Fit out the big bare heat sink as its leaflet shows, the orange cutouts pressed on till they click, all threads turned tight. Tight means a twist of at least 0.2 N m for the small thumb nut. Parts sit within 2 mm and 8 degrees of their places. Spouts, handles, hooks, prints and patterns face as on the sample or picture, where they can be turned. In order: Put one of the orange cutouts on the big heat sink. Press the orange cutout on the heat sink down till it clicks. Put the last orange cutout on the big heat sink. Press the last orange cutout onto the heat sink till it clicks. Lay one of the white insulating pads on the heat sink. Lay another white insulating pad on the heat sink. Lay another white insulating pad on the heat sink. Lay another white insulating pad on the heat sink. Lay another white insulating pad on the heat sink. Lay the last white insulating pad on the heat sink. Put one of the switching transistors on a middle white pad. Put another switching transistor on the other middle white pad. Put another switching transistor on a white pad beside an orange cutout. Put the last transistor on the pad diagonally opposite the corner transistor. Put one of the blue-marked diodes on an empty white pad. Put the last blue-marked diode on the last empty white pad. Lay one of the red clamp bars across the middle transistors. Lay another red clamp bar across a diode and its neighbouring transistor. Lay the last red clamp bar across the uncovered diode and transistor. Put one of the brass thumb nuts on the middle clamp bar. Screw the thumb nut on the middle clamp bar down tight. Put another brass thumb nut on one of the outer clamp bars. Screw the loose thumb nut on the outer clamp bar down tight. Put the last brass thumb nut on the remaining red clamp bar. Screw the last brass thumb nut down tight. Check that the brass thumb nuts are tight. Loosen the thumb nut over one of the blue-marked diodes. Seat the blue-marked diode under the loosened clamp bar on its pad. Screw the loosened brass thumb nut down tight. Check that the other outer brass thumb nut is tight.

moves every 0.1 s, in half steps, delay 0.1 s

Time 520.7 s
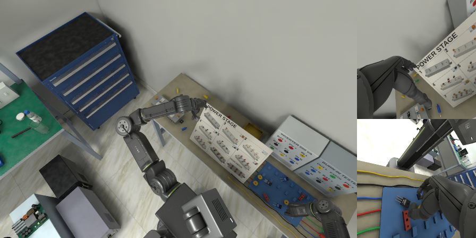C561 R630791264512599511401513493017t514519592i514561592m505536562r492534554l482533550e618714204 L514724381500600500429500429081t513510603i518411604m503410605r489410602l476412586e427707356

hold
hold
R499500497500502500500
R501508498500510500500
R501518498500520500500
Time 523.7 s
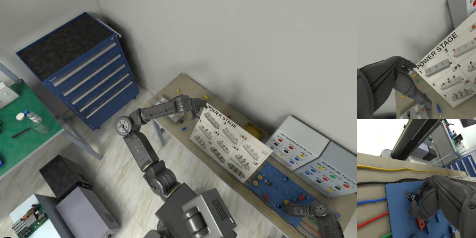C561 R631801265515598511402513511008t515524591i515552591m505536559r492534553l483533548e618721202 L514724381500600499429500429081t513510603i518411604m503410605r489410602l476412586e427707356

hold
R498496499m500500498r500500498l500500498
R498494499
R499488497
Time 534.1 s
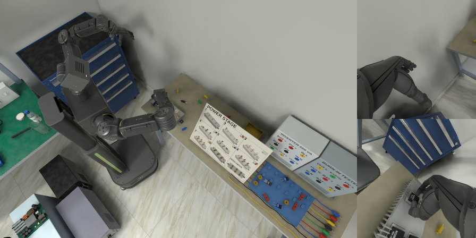C561 R447790442518598498435513575008t514524591i515552592m505538554r491535548l482535544e472708364 L401724524500600499417500445081t513510603i518411604m503410605r489410602l476412586e311707517

hold
Rt501503498i501496498
Rt500501499i500499499
Rt500499500i500501500
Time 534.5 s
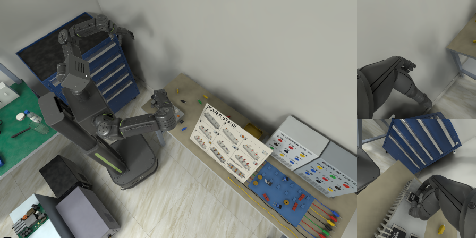C561 R447791442518598498435513575008t514524591i515552592m505538554r491535548l482535544e472708364 L401724524500600499417500445081t513510603i518411604m503410605r489410602l476412586e311707517

Rt500498500
Rt500497500i500502500
Rt499496500i499506500m500499502r500500501l500500501
Rt500498500m500500505r500498503
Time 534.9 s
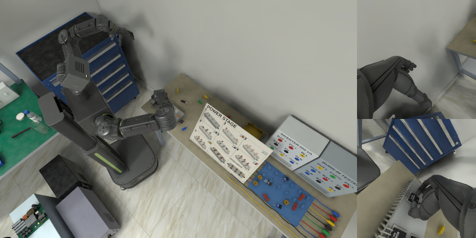C561 R447791442518598498435513575011t514522591i515553592m505538554r491535548l482535544e472708364 L401724524500600499417500445081t513510603i518411604m503410605r489410602l476412586e311707517

Rm500500505r500499505l501498503
R500498498m500500505l500499503
R500494498m500499504r500499503
R501486496r500500502l500500501
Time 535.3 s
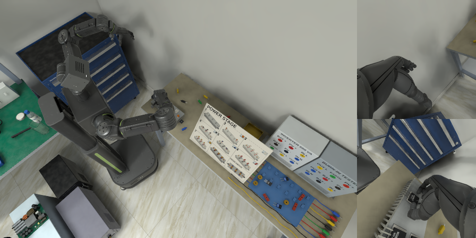C561 R447791442518598498435513575015t514520591i514558592m505537559r492534552l482534546e472708364 L401724524500600499417500445081t513510603i518411604m503410605r489410602l476412586e311707517

R499470498r500500502l500500501
R497456497l500500501
R495448497l500500501
R493448494r500500501l500500501
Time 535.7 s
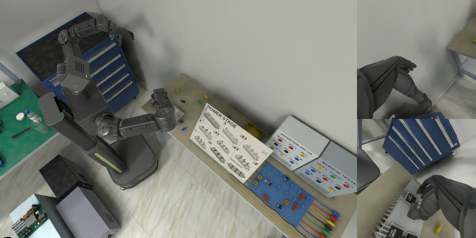C561 R447787442518598499435513575015t514520591i514558592m505536562r492533555l482534548e472707362 L401724524500600499417500445081t513510603i518411604m503410605r489410602l476412586e311707517

R486456488e493474486
R476466482
R464478472l501499501
R451486467
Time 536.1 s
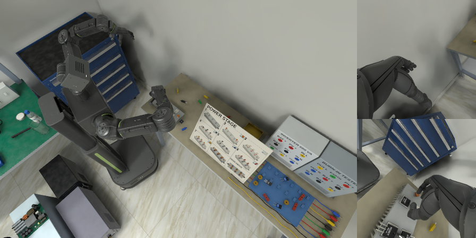C561 R446780441518598499435513575015t514520591i514558592m505536562r492533555l481534549e471702360 L401724524500600499417500445081t513510603i518411604m503410605r489410602l476412586e311707517

R445494463
R449498464e493478494
R463500474e494484499
Re498490501
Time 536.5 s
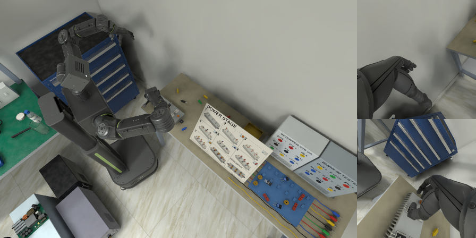C561 R437778435518598499435513575015t514520591i514558592m505536562r492533556l482533550e469698357 L401724524500600499417500445081t513510603i518411604m503410605r489410602l476412586e311707517

hold
hold
hold
R499490498
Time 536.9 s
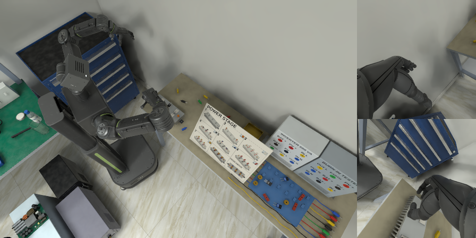C561 R435778433518598498435513575015t514520591i514558592m505536562r492533556l482533550e469697358 L401724524500600499417500445081t513510603i518411604m503410605r489410602l476412586e311707517

R499482498
R499472498
R499470498
R499478498
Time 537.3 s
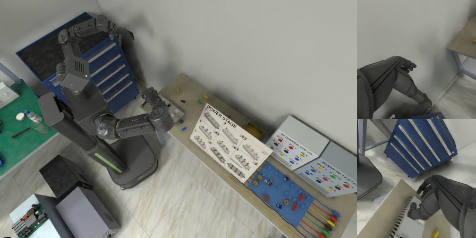C561 R435776433518598499435513575015t514520591i514558592m505536562r492533556l482533550e469696356 L401724524500600499417500445081t513510603i518411604m503410605r489410602l476412586e311707517

hold
hold
hold
hold
B500497500
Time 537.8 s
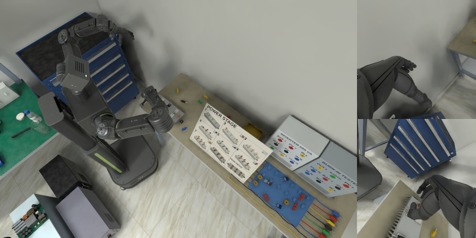C561 R435773433518598499435513575015t514520591i514558592m505536562r492533556l482533550e468695355 L401724524500600499417500445081t513510603i518411604m503410605r489410602l476412586e311707517

B501492501
B501486502
B501480503
B502473503
